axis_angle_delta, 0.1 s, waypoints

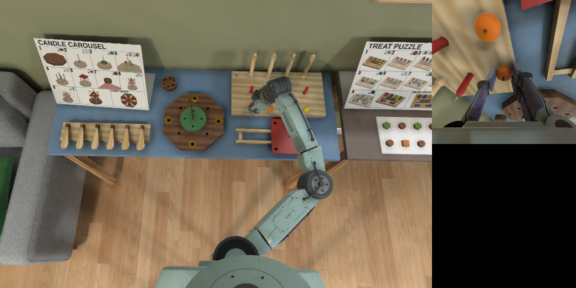R 843 -88 50, 15 27 -95, -96 27 -8, 30. Base. Camera 251 56 1236, 33 1 -94, 2 -100 0

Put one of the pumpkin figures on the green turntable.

position: 0.0 0.0 0.4; rotation: 0.17 -0.96 -0.23 0.1; gripper: 2.3
base: 0.0 0.0 0.0
